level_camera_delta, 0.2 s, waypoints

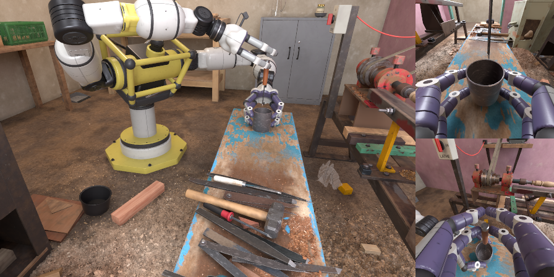R 270 187 1153, 89 44 7, 8 0 -100, 0, tips 29 -10 234, 29 13 234, -29 21 234, -29 -21 234. L 274 483 1166, -19 41 -89, -98 0 21, 81, tips 30 54 234, 29 -53 234, -29 -53 234, -29 54 234. Camera 537, 0 45 89, 100 0 0

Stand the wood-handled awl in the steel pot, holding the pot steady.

R500500500t500501499i500497499m500497499r500503498 L500500500500500500485t500496499i500507499m500508499r500492499
